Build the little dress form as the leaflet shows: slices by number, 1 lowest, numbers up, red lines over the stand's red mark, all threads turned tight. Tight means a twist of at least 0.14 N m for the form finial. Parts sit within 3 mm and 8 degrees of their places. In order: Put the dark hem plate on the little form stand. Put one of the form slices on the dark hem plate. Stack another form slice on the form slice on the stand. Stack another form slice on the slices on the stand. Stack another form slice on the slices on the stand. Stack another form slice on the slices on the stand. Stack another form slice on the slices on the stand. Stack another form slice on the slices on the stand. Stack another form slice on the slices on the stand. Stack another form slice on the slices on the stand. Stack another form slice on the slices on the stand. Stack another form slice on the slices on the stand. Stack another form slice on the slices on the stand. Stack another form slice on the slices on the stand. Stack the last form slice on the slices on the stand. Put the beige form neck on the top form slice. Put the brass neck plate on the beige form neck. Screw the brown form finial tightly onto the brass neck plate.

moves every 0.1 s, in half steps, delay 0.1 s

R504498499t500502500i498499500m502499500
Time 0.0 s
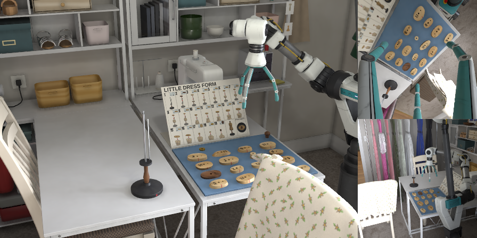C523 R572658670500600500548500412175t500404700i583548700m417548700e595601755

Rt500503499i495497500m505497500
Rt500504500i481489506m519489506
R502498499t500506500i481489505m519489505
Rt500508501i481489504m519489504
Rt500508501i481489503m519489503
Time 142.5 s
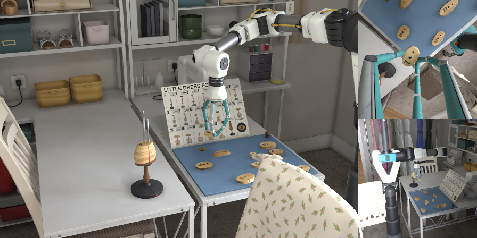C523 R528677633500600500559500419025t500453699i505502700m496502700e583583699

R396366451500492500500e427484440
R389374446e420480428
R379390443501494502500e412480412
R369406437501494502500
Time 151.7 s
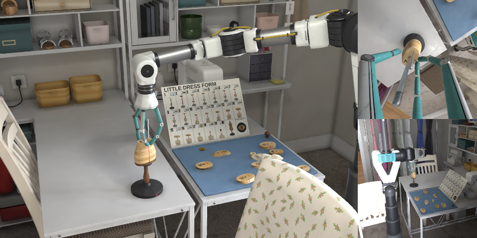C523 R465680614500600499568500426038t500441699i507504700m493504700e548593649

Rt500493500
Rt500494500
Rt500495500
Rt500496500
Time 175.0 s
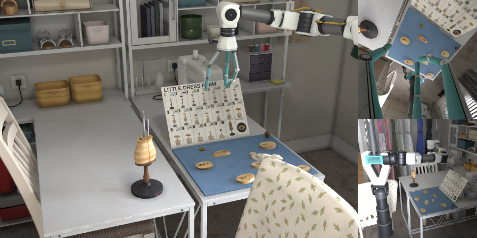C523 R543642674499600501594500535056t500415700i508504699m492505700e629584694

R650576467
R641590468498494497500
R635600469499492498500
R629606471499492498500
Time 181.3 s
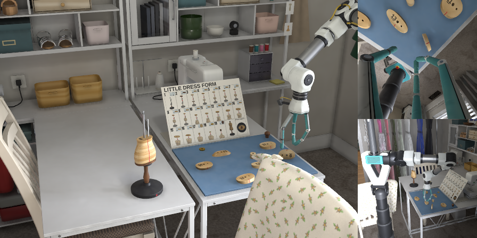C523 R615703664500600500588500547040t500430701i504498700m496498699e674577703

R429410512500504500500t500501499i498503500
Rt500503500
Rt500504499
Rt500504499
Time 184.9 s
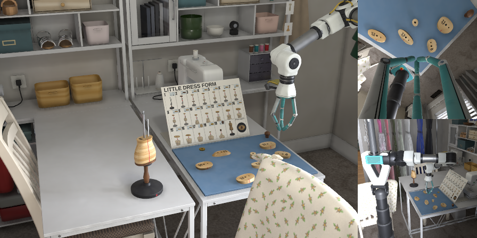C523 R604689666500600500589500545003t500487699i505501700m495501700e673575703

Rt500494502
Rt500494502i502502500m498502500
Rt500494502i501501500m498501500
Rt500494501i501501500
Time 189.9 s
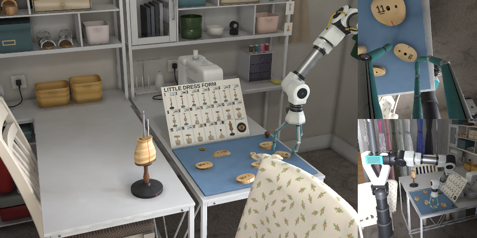C523 R621727682500600500594500466055t500415699i507504700m492504700e671583703

hold
hold
hold
hold
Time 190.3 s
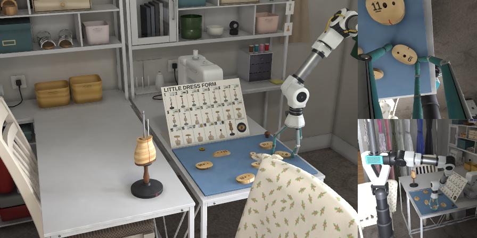C523 R621730682500600500594500466055t500415699i507504700m492504700e670585703

Rt500503500i497498500m503499500
Rt500506500i495497500m505497500
hold
Rt500505500
Rt500503501i495498498m505498498
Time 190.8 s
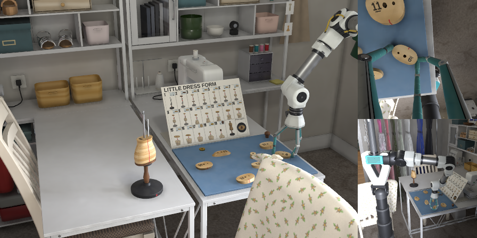C523 R621730682500600500594500466049t500420699i505502700m494503700e670586703

Rt500507501i490495495m510495495
Rt500508501i489494495m511494495
Rt500508501
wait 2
R502482496
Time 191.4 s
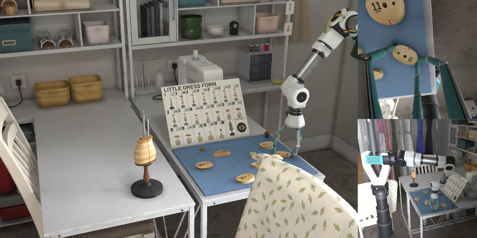C523 R621730682500600500594500466046t500422699i504502700m495502700e670586703

R502468496
R501450497501508502500
R493438497501520502500
R475418497500538500500
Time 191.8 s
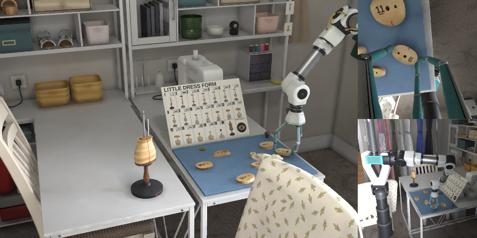C523 R621725681500600500593500464046t500422699i504502700m495502700e671583703

R450398497500556500500
R422380498499570498500
R402370497499578498500
R389364498500582500500
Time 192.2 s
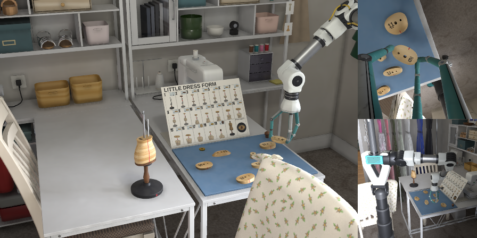C523 R612710682500600500578500438046t500422699i504502700m495502700e674577703

R384362497500584500500
R382360498500586500500
R382360498500586500500
R382360498500586500500
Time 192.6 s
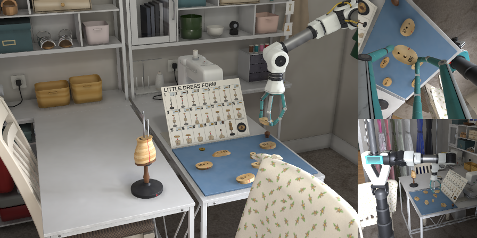C523 R596691682500600500547500412046t500422699i504502700m495502700e672576704

R384362497500586500500
R384362497500586500500e419532493
R382364498500586500500
R376368500502588499500
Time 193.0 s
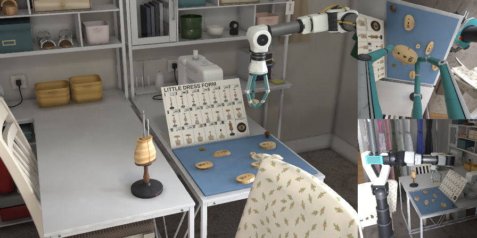C523 R574666682500600500495500400046t500422699i504502700m495502700e662582703

R367376498502588499500
R357392497502590499500
R347408497502592499500
R339430498500592500500
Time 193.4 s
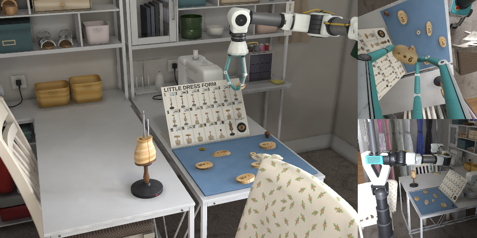C523 R552647682501600499448500414046t500422699i504502700m495502700e642586699

R336448497503590501500
R343470497503582501500
R362484497503572501500
R394492498504554502500
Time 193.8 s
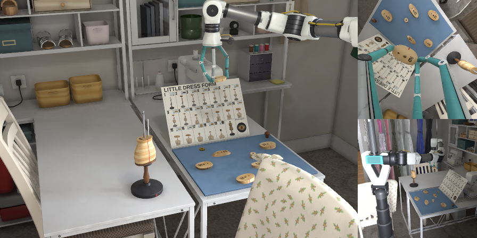C523 R526640682502600498414501449046t500422699i504502700m495502700e616586686

R425496499504538502500
R460498500504522502500
hold
hold
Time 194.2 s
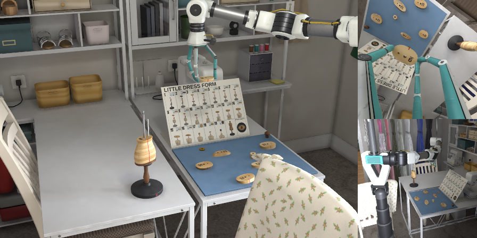C523 R514639682502600499406501467046t500422699i504502700m495502700e602582675

R502498499502500503500
hold
hold
hold
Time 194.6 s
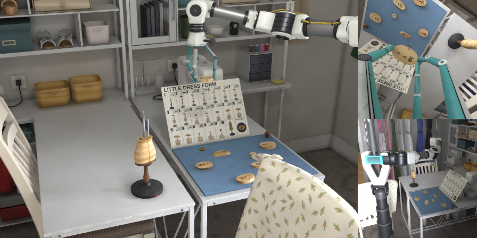C523 R513639683500600500405500469046t500422699i504502700m495502700e602582675

B496502500
B485507500
B473514500
B468517500
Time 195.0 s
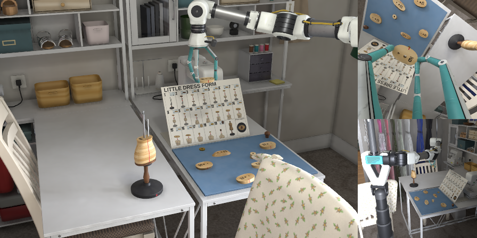C523 R516641682501600500405500469046t500422699i504502700m495502700e604582674

B474514500
hold
B500499508
B510492523
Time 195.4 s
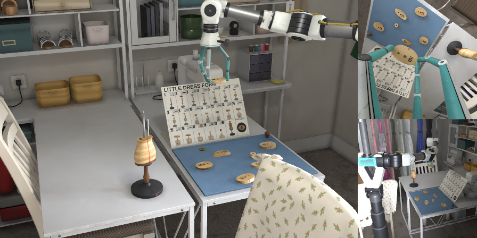C523 R526638673500600501405500468046t500422699i504502700m495502700e614582668

B517486540
B523482553
B528481564
B531481570
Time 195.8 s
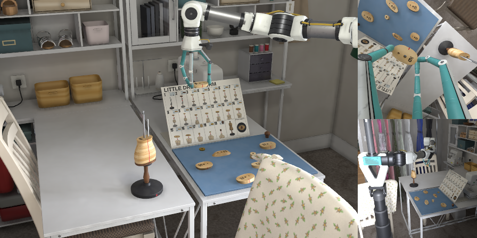C523 R504640661500600500410500457046t500422699i504502700m495502700e596582665

R502494489502500499500 B531481572
B529481568
B526482561
R508494497 B521485550
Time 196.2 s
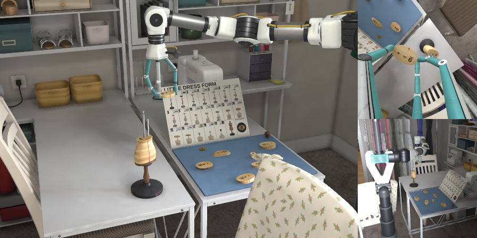C523 R472640631501600500420501440046t500422699i504502700m495502700e562582654

B515490535
B508495518
B507495505
B515489500
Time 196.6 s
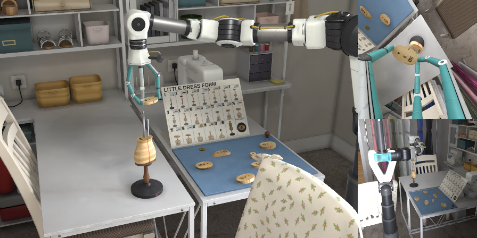C523 R461640617501600500426501433046t500422699i504502700m495502700e545582645

R503496501498500501500 B525481499
B527478499
B520483499
hold
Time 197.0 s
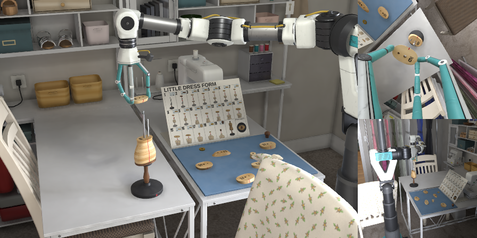C523 R451639618500600500426500433046t500422699i504502700m495502700e535582648

hold
hold
hold
hold
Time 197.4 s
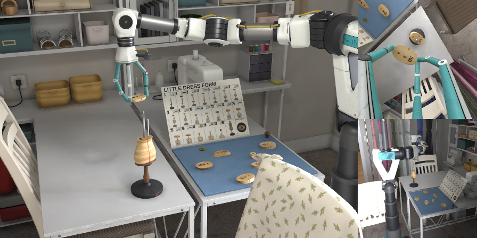C523 R449639621500600500426500433046t500422699i504502700m495502700e533582650

R501500502
hold
hold
hold
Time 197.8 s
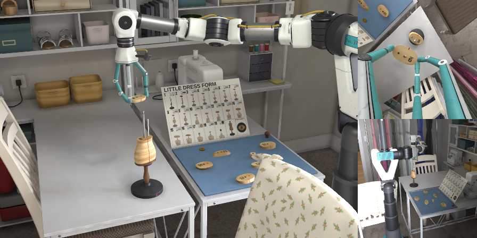C523 R449639620500600500426500433046t500422699i504502700m495502700e533582649

hold
hold
R505496497
hold
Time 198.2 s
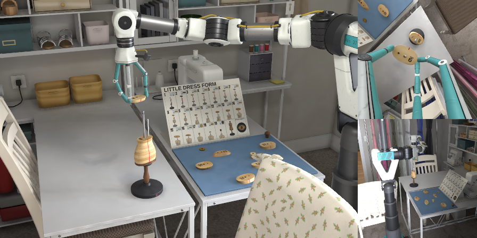C523 R449639621500600500426500433046t500422699i504502700m495502700e533582650

hold
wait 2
R516502485
R525508469501500502500t500509502i488494495m512493495
R538514452502500503500t500510502i487493495m513493495
